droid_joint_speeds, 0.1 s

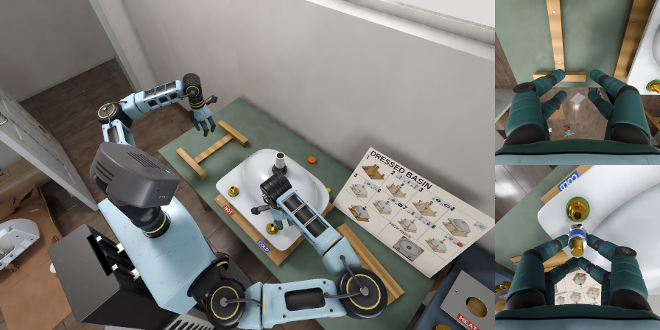R joints 96 46 -91 129 -92 93 -156, 373 -129 201, 12 -7 -99, 51 86 0, 18, tips 18 -17 131, 19 17 130, -19 6 127, -19 -5 127. L joints 112 79 -100 110 -82 99 -59, 420 368 252, 0 0 -100, 0 -100 0, 34, tips 18 25 131, 19 -25 131, -19 -25 131, -19 24 131. Torso joints 668. Base. Camera 86 -344 1013, 35 47 -81, 73 -68 -7

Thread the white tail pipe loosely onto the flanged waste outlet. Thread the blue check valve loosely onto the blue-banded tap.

[-0.02, -0.08, 0.00, 0.12, -0.01, -0.01, -0.05, 0.97, 0.000, 0.000, 0.000, 0.000, 0.000, 0.000, 0.000, 0.000, 0.000, 0.000, 0.000, 0.000, 0.00, 0.00, 0.00, 0.00, 0.00, 0.00, 0.00, 0.70, 0.000, 0.000, 0.000, 0.000, 0.000, 0.000, 0.000, 0.000, 0.000, 0.000, 0.000, 0.000, 0.000, 0.000, 0.000, 0.00]
